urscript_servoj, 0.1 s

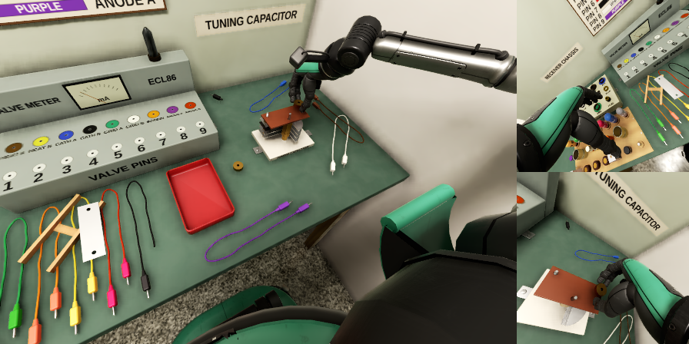R joints 115 87 -113 115 62 -55 47, 504 -381 905, 0 1 -100, 99 -16 0, 29, tips 15 25 124, 24 69 126, 6 69 125, -10 40 66, -21 40 59. L joints 85 127 -52 140 105 -66 20, 320 378 1071, 0 0 -100, -100 0 0, 96, tips 15 12 123, 21 -106 124, 4 -106 125, -13 -107 122, -28 -104 102. Torso joints 221. Base. Head -28 47. Camera 133 -37 1261, 49 -32 -81, -46 -89 7
servoj([1.9998, 1.5148, -1.9660, 2.0154, 1.0801, -0.9672, 0.8287]) # right
rq_move(178) # right
set_thumb([0.015, 0.025, 0.124]) # right
set_index([0.024, 0.069, 0.126]) # right
set_middle([0.006, 0.069, 0.125]) # right
set_ring([-0.010, 0.040, 0.066]) # right
set_little([-0.021, 0.040, 0.059]) # right
servoj([1.4894, 2.2223, -0.9019, 2.4469, 1.8300, -1.1457, 0.3441]) # left
rq_move(0) # left
set_thumb([0.015, 0.012, 0.123]) # left
set_index([0.021, -0.106, 0.124]) # left
set_middle([0.004, -0.106, 0.125]) # left
set_ring([-0.013, -0.107, 0.122]) # left
set_little([-0.028, -0.104, 0.102]) # left
set_torso([0.221])
set_base([0.000, 0.000, 0.0000])
set_head([-0.4814, 0.8199])

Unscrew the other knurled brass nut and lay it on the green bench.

servoj([2.0416, 1.3703, -2.0340, 2.0308, 0.9141, -1.2754, 1.4620]) # right
set_middle([0.006, 0.068, 0.125]) # right
set_little([-0.021, 0.039, 0.059]) # right
servoj([1.4871, 2.2221, -0.9067, 2.4478, 1.8261, -1.1417, 0.3447]) # left
set_torso([0.222])
